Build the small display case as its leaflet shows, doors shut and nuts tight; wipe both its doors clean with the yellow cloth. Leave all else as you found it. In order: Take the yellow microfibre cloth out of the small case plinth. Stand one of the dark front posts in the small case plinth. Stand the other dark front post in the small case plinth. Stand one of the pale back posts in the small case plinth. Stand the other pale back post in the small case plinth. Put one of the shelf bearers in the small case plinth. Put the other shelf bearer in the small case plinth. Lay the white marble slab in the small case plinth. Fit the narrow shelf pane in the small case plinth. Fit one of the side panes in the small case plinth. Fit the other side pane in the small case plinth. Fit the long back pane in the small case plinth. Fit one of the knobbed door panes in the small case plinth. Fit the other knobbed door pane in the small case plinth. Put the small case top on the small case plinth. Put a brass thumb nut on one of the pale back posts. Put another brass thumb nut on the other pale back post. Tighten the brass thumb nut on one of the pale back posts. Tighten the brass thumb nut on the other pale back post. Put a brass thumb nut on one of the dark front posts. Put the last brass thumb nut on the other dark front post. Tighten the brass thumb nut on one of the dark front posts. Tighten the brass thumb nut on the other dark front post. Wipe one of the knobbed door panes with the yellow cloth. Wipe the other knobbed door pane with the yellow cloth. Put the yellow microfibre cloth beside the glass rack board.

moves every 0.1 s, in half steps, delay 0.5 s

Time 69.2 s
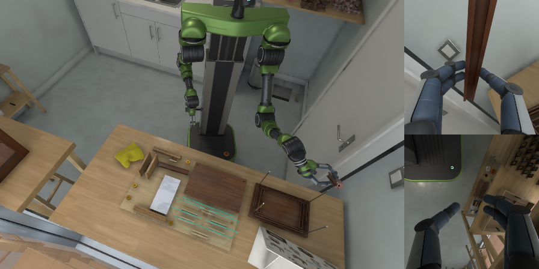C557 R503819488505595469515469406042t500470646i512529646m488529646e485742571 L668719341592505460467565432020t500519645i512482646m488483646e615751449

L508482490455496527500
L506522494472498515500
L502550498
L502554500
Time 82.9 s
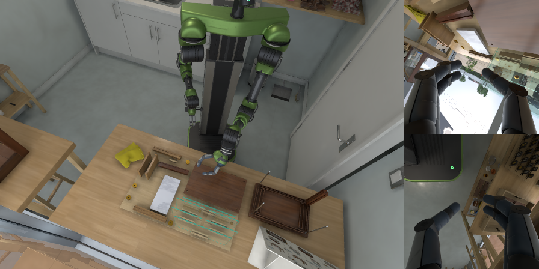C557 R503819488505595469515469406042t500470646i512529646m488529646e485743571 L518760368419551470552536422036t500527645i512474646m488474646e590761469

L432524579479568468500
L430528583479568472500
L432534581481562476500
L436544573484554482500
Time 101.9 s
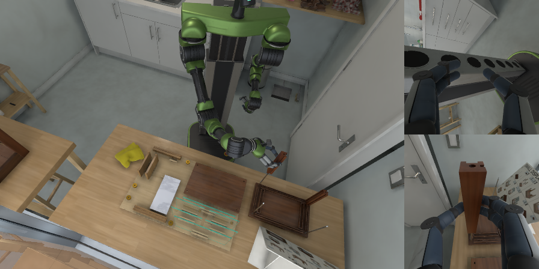C557 R604714359586539466467490406020t500482645i512519646m488518645e525732433 L601804530477550584534585458041t500530646i512471646m488471647e618742575

R498602504
R498604504
R498602504
R498600502
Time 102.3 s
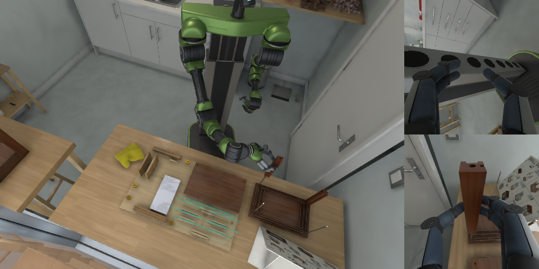C557 R604726359586538466467491406020t500482645i512519646m488518645e524736436 L601804530477550584534585458041t500530646i512471646m488471647e618742575

R498592504
R498580504
R500564504
R500538502
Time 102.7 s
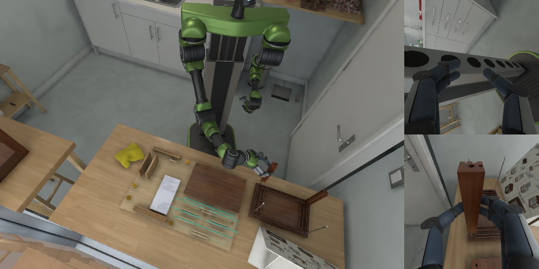C557 R604743359586538466466491406020t500481645i512519646m488517645e522741440 L601804530477550584534585458041t500530646i512471646m488471647e618742575

R500518502
hold
hold
hold
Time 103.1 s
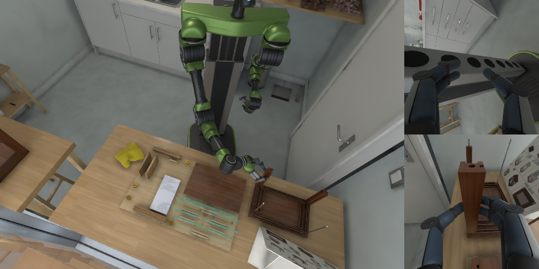C557 R603758359586538466466491406020t500481645i512519646m488517645e521744442 L601804530477550584534585458041t500530646i512471646m488471647e618742575

hold
R498502504498498502500
R498504504
R498508504t500524489m500483494
R500512502
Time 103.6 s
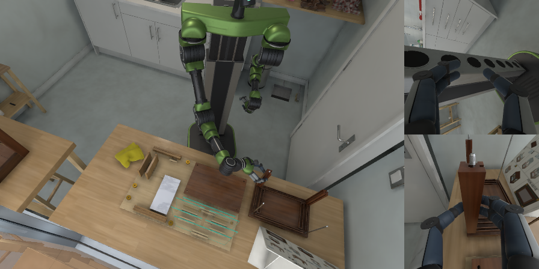C557 R604762359586538466466491406020t500481645i512519646m488517645e521745443 L601804530477550584534585459041t500530646i512471646m488471647e618742575

R500512502
R500512502
R498510502
R498510502
hold
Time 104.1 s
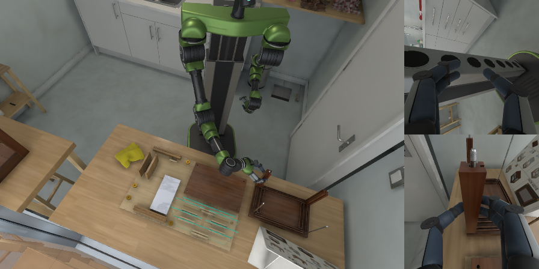C557 R603763359586539466467490406020t500481645i512519646m488517645e521744443 L601804530477550584534585459041t500530646i512471646m488471647e618742575

hold
hold
Rt500515494i500486494m500489496
Rt500503499i500497499m500498499
